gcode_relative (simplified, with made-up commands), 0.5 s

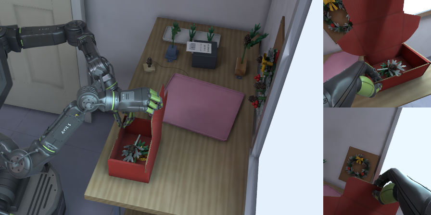R 718 -175 1117, 63 35 -70, 76 -10 64, 0, tips 16 40 124, 23 57 125, 5 52 124, -10 40 62, -21 40 56. L 592 -74 903, -3 -39 -92, -100 6 0, 0, tips 15 -40 123, 23 -52 125, 7 -53 125, -10 -40 63, -21 -39 56. Base. Camera 771 -1142 2051, -3 71 -70, 100 8 5

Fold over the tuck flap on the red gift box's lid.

T1 G91 G1 X-32.9 Y5.1 Z-35.4 A-2.4 B-17.8 C0.4 S0.0
T1 M100 (thumb) -1.2 -2.3 1.6
T1 M100 (index) 0.2 -1.0 -0.1
T1 M100 (middle) 0.1 -1.6 0.1
T1 M100 (ring) 0.1 -0.1 -3.2
T1 M100 (little) -0.7 0.9 -2.8
T2 G91 G1 X-0.4 Y0.1 Z0.3
T2 M100 (index) 0.0 1.3 -0.1
T2 M100 (ring) 0.2 -0.7 -4.2
T2 M100 (little) -0.9 -1.1 -2.6
